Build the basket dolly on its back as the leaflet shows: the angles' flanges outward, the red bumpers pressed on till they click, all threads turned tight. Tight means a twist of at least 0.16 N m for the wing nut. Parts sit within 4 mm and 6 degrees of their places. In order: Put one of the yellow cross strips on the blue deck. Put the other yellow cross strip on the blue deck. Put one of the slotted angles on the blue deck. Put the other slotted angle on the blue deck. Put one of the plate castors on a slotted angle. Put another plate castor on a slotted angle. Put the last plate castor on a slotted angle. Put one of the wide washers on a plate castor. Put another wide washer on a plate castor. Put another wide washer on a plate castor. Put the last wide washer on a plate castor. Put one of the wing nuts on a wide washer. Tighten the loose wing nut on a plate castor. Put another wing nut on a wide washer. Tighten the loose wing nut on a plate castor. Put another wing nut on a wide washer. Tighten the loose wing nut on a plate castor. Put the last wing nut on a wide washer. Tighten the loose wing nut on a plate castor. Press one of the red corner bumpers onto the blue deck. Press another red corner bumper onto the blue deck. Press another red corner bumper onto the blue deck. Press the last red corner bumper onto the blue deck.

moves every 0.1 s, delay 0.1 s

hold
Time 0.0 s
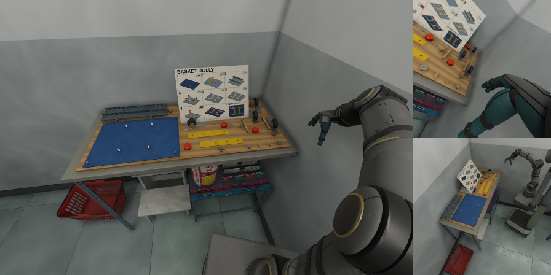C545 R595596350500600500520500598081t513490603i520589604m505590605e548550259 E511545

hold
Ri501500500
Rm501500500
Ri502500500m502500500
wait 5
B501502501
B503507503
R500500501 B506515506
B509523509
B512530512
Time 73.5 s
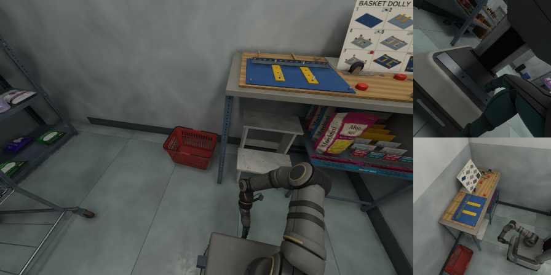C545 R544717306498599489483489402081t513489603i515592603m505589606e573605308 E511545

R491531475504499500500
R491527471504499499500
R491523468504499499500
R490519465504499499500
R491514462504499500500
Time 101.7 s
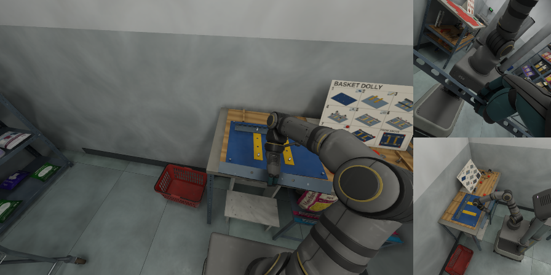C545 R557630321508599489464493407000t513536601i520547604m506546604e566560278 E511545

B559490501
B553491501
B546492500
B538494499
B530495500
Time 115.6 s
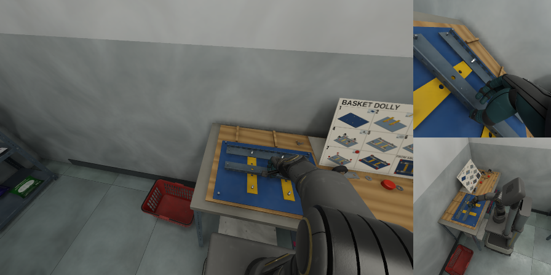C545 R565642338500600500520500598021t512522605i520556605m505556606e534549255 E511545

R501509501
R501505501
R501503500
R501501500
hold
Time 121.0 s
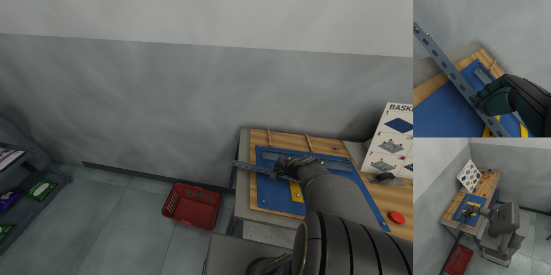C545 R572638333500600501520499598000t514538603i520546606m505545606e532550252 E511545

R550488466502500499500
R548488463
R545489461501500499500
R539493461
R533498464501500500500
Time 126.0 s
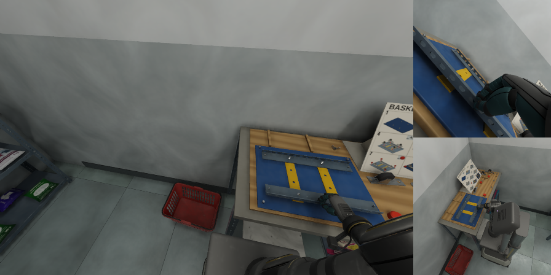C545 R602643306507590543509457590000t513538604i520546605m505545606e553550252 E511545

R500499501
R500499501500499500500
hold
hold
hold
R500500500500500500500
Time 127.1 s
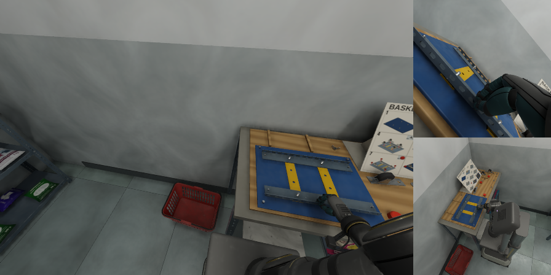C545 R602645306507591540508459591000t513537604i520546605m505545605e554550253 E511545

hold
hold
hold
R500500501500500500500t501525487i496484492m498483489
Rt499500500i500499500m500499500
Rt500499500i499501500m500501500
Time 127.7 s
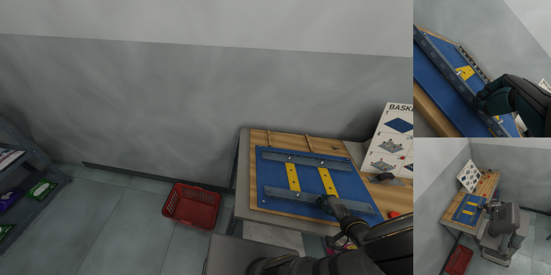C545 R602646306507591540509460591000t513537604i521546605m506544606e555550253 E511545

Ri498502500m500502500
Rt500500499i499502499m500502499
Rt500499499i499502499m500502499
Rt500491500i500508500m500508499
Rt499483500i500514500m500512500
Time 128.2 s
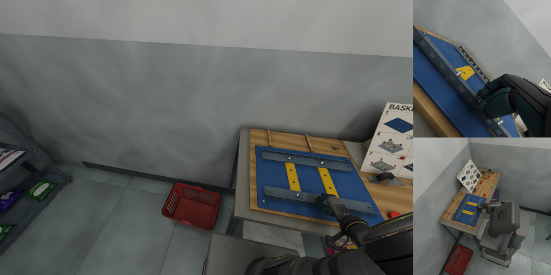C545 R602646306507591540509460591002t514534604i520549605m506548606e555550253 E511545

Rt499481500i500517500m500515500
Rt499485500m500513500
Ri500505500
Rt500492501
Rt500492501
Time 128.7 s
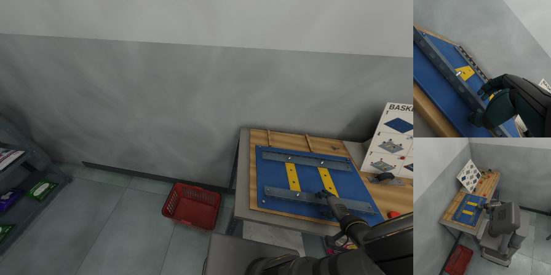C545 R602646306507591540509460591037t513517604i520567605m506566605e555550253 E511545

Rt500492501
Rt500491500
Rt500490500
R500493500t500489500
R500480500
R501462503t500494500
R504446509499501500500t500503500e455497493
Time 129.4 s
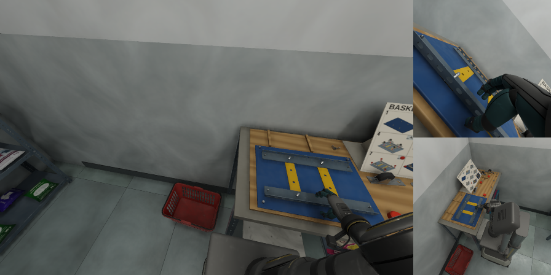C545 R602643306507591540509460591047t513508604i520567605m506567605e552550253 E511545

R509438518499502500500t500505500e458500496
R514437528499503500500t500505500
R518440536499504501500
R521444541499505501500
R520453540499506500500
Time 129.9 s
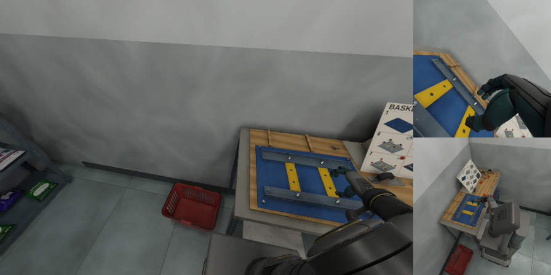C545 R606617315508592538511461592043t513511604i520567605m506567605e536549251 E511545

R517464535500506500500
R512476525500505500500
R507488513
R503496505
hold
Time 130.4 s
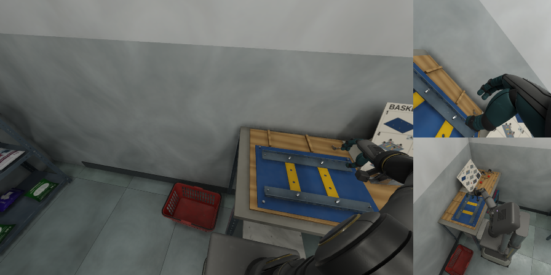C545 R613602328511593536519463591043t513512604i520567605m506567605e539549252 E511545

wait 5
R501500500
hold
hold
R501500501 B500498500
B500494500
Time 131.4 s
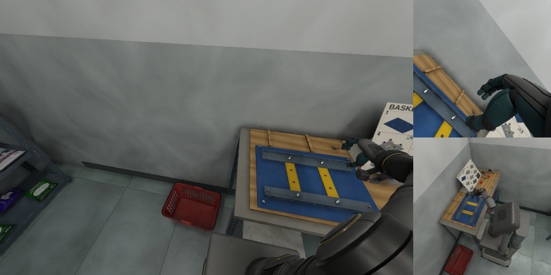C545 R613602328511593536519462591043t513512604i520567605m506567605e539549252 E511545

B500488500
B500481500
B500475500
B500469500
B500463500
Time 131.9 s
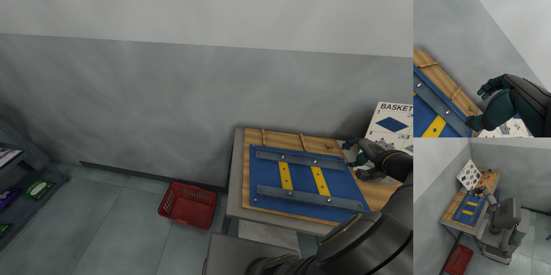C545 R614602328511593536519462591043t513512604i520567605m506567605e538549252 E511545

B500457500
B500452500
B500447500
B500443500
B500439500
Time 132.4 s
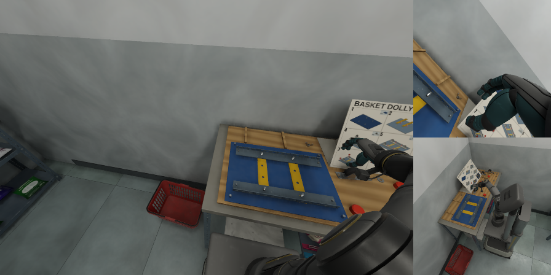C545 R614602328511593536519462591043t513512604i520567605m506567605e537549252 E511545

B500435500
B500432500
B500430499
B500428499
B500427500
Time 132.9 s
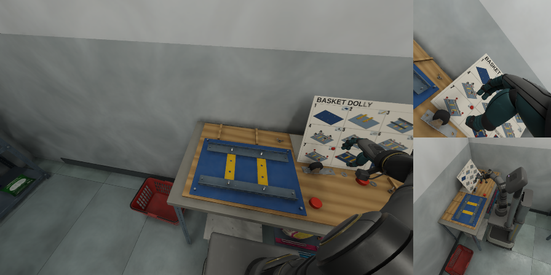C545 R614602328511593536519462591043t513512604i520567605m506567605e536549253 E511545

B500426500
B500426500
B500426500
B500427500
B500428500
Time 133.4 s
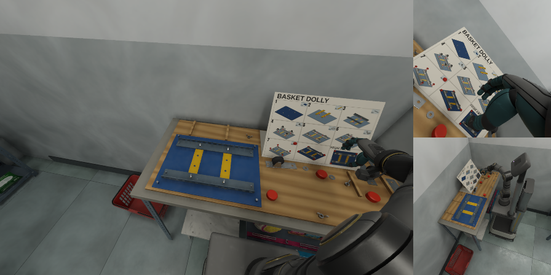C545 R614602328511593536519462591043t513512604i520567605m506567605e536549253 E511545

B500431500
B500434500
B500437500
B500440500
B500444500
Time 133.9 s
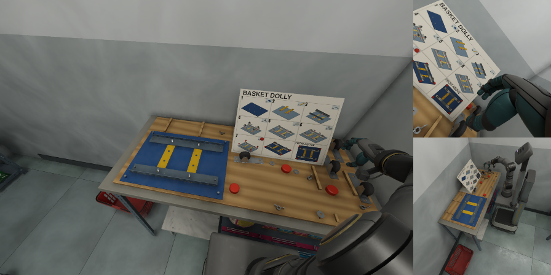C545 R613602328511593536519462591043t513512604i520567605m506567605e536549253 E511545

B500449500
B500454500
B500459500
B500465500
B500471500
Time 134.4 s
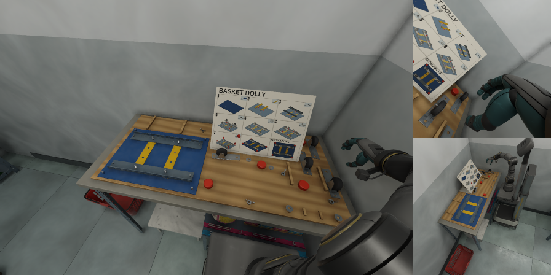C545 R613602328511593536519462591043t513512604i520567605m506567605e537549252 E511545

R499500501 B500477500
B500484500
B500490500
hold
hold
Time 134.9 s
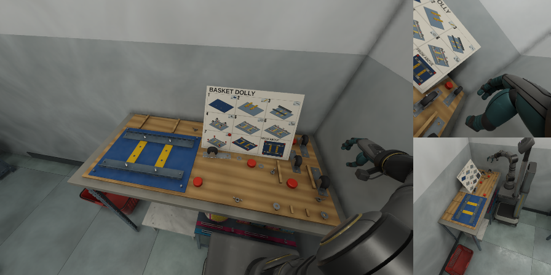C545 R613602328511593536519462591043t513512604i520567605m506567605e539549252 E511545

hold
hold
hold
R503486505500501500500
R507471512499503500500
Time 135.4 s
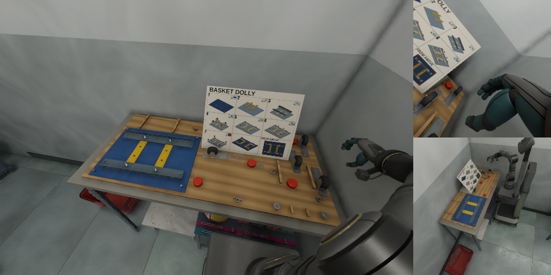C545 R614602328511593536519462591043t513512604i520567605m506567605e540549252 E511545

R514459527498508501500
R520459539496514502500
R521471542495521503500
R519485538494527503500
R513502526494533503500
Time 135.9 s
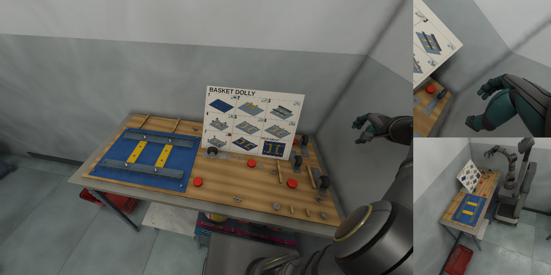C545 R621587341514595528537469588043t513512604i520567605m506567605e545549254 E511545

R507515514495536504500
R501526502495539505500
R496538491494543508500
R492548481495547509500
R490557472496550509500
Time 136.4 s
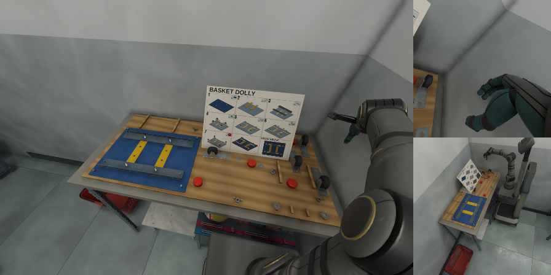C545 R622598343515599509582483554043t513512604i520567605m506567605e550550258 E511545

R488562467497549510500
R488565468499546510500
R489565472500540509500
R493556481500528506500
R496543490500517504500
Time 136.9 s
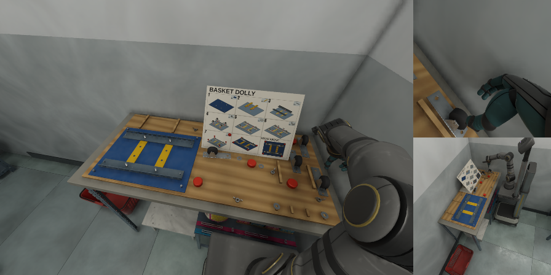C545 R616626330502600500599498489043t513512604i520567605m506567605e555551264 E511545

R499524496500508502500
hold
R500502500
hold
hold
R502507500
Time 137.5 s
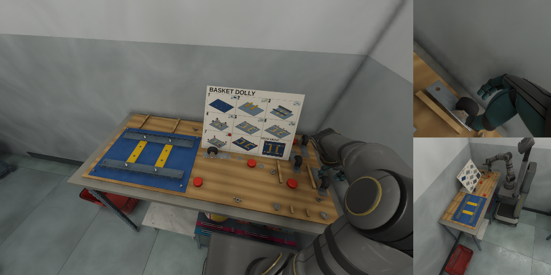C545 R615634328500600500598500478043t513512604i520567605m506567605e559553267 E511545

R504515500
R503524500500500501500e513506506
R502527500
R501524500
R500517501
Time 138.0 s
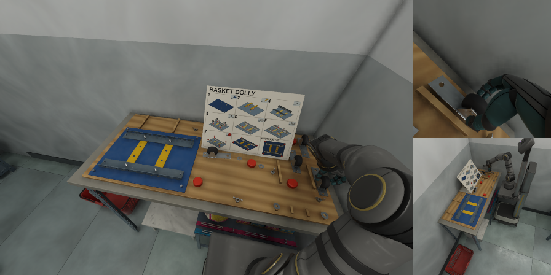C545 R616642328499600500598501478043t513512604i520567605m506567605e563555269 E511545

R500510500
R500504500
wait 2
Rt500502500i500497500m500497500
Rt500505500i500495500m500495500
Ri500495500m500495500
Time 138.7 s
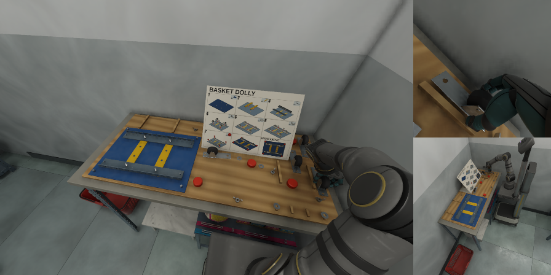C545 R616646328499600500598501478042t513512604i520566605m506567605e565556271 E511545

Rt500504500i500495500m500495500
Rt500504500i500495500m500495500
Rt500504500i500495500m500495500
Ri500495500m500495500
Rt500504500i500501500m500495500
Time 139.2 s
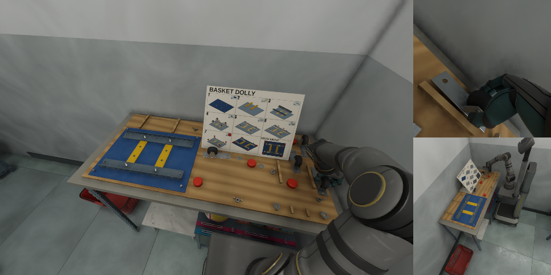C545 R616646328499600500598501478028t513518604i520559605m506559605e565556271 E511545

Ri500497499m500498499
Rt501514497i499492498m499494497
Rt502524492i498488496m499489495
Rt502526491i498487496m499488495
Rt502526491i498486496m499487495
hold
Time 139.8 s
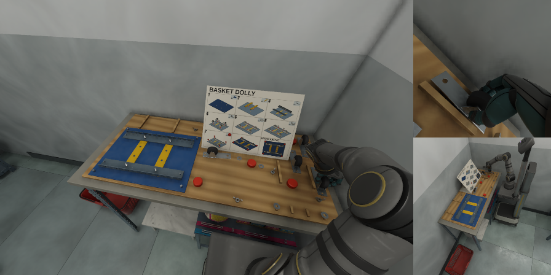C545 R616646328499600500598501478023t513521604i520556605m505556605e565556271 E511545

hold
hold
R500493500
R500484501500499500500
R496468504500492500500
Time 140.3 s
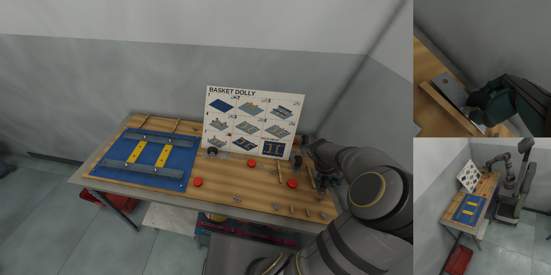C545 R616645328499600500598501479023t513521604i519556605m504556605e564556270 E511545

R490455508500485500500
R480450515500478500500
R469452521500476500500
R461458526500475500500
R455464528500476501500
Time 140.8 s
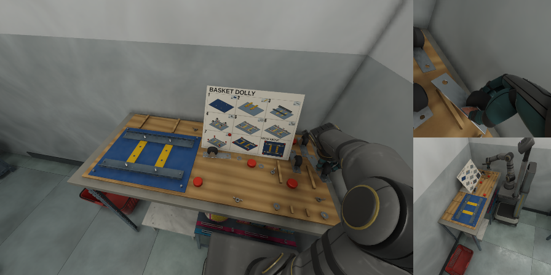C545 R608626334500600500600500505023t513521604i519556605m504556605e554551263 E511545

R450470529500477501500
R448476529500478501500
R446481529500479500500
R444484529500480500500
R443488528500482501500
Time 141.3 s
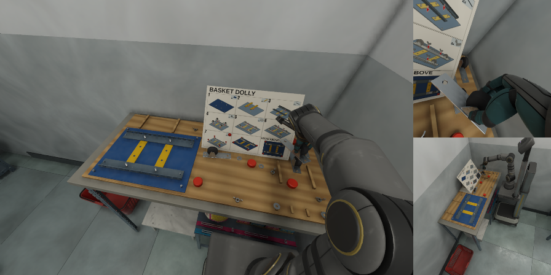C545 R585614347499600499592501540023t513521604i519556605m504556605e546550260 E511545

R442491527501482501500
R442494526501483501500
R441496525500483501500
R440499524500484501500
R440501524500484501500e510506521
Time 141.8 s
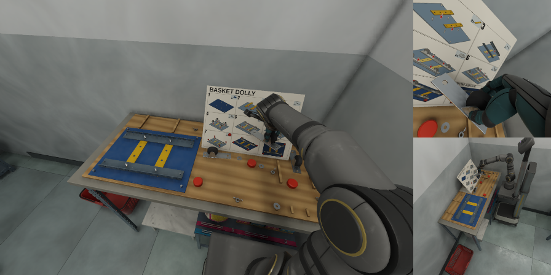C545 R559611359499600499578501563023t513521604i519556605m504556605e546550263 E511545

R440502523500485501500e511508525
R441504522500485501500t501526490
R440505521501486501500
R440507521501486500500
R439509520501487500500
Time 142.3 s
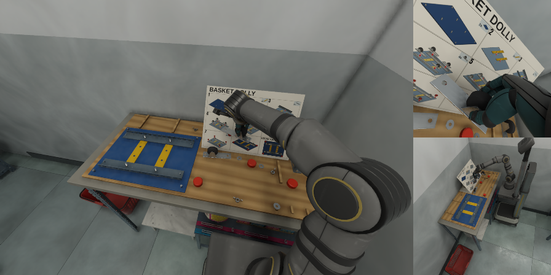C545 R531613369498600499561502579023t512521604i519556605m504556605e549554274 E511545

R440511519500487501500
R440513518500487501500
R440513518500487501500e483524535
R440515517500487501500e479526533
R441516517501487501500e475528531
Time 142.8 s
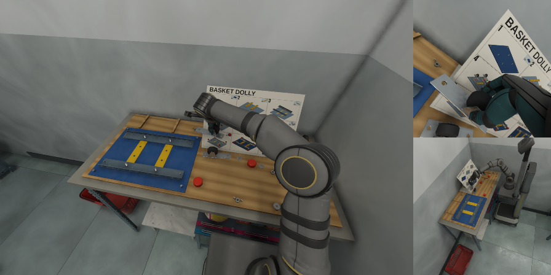C545 R504618378499600498544502590022t512521604i519556605m504556605e544562290 E511545

R442519516501487501500
R442521515501487500500
R445523513500487500500
R451524511500487500500
R466524507500489501500
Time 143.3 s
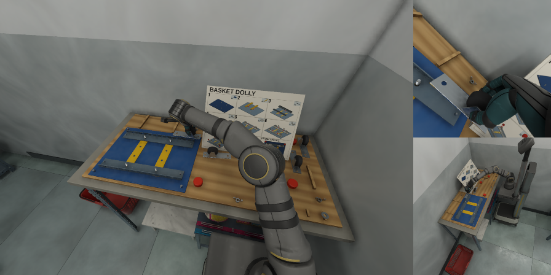C545 R477628384499600498525503597022t511521604i519556605m504556605e531577302 E511545

R482522504501492501500
R494514502
hold
hold
hold
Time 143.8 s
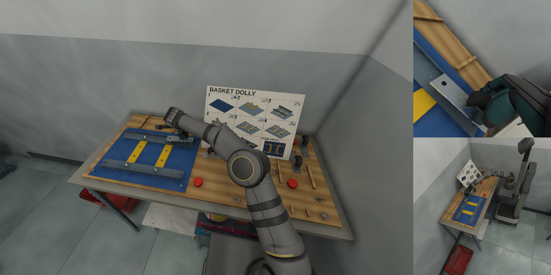C545 R470635386499600498516502599022t511521604i519556605m504556605e525583305 E511545

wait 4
R501498499
hold
hold
R502498500
hold
hold
R501500500500501502500
R501503500500502503500
R501506500501503504500t504526491
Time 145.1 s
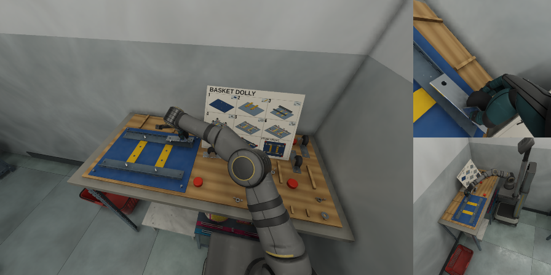C545 R470635386498600498516502599022t511521604i519556605m504556605e526583305 E511545

R501507499501503504500
R501506500
R501503501
R501502500500500501500
R500501499
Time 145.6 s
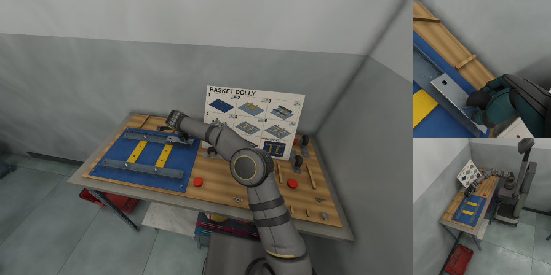C545 R470638386494600499519502598023t512521604i519556605m504556605e527583305 E511545

R501501498
R501501498
R502501499
R502501500
R502502500
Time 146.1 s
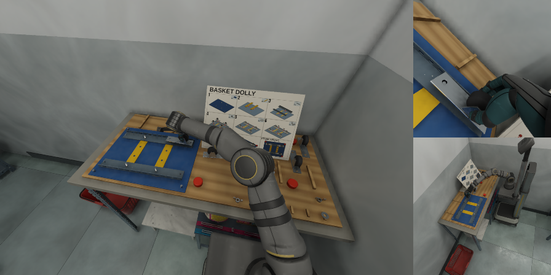C545 R470639386493600499519502598023t512521604i519556605m504556605e527582305 E511545

R501502500
R500503500
R500503501
R501504501
R501505500
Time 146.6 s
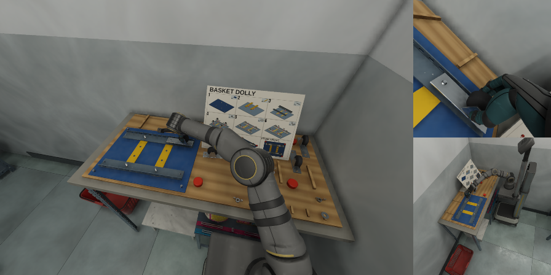C545 R470641386493600499519502598023t512521604i519556605m504556605e527583306 E511545

hold
R501502500
Rt502526491m500488496
hold
hold
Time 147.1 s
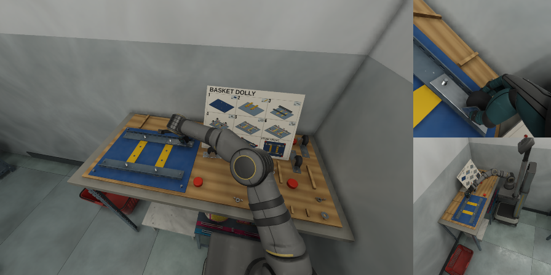C545 R470642386493600499519502598023t512521604i519556605m505556605e527583306 E511545

Rt501514496i499493498m500494498
Rt501500500i500499500m500499500
Rt500499500i500501500m500501500
Rt500499500i500502500m500502500
Rt500499500i500503500m500503500
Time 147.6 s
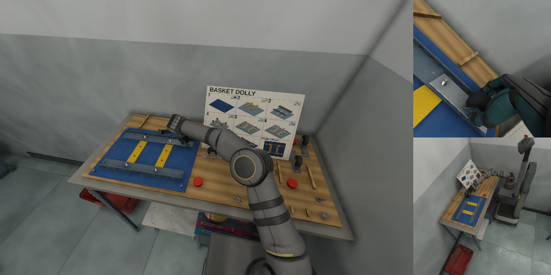C545 R470642386493600499519502598027t512518604i519557605m505557605e527584306 E511545

Rt500498500i500503500m500503500
Rt501493500i500508500m500510500
Rt501494500i500508500m500512500
Ri501509500m500512500
Rt500499500i501508500m501509500
Ri501502500m501508501
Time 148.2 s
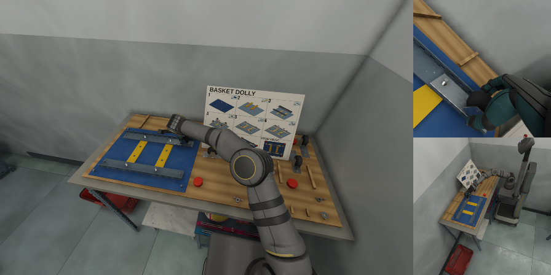C545 R470642386493600499519502598043t513512604i520567605m505568605e527583306 E511545

Ri500499500m500499500
Rm500496500
Rm500495500
R501492499
R501479499e502497499
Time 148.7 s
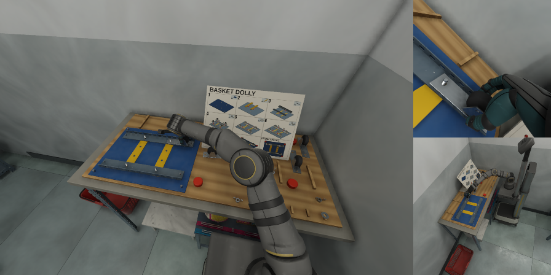C545 R470642386493600499519502598043t512512604i520567605m505568605e527584306 E511545

R505465498500505500500
R511456497501514501500
R525457492501524502500
R543465486501531502500
R560475481501534502500
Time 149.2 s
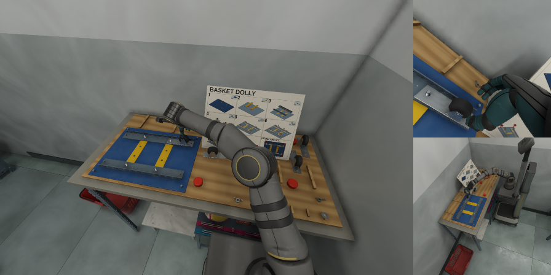C545 R475627384492600501538502593043t512512604i520567605m505567605e527579303 E511545

R570484479501533501500e530468479
R574492479501531501500e532470477
R574496479501528500500e530473475
R574499480501525500500
R575500481501523500500
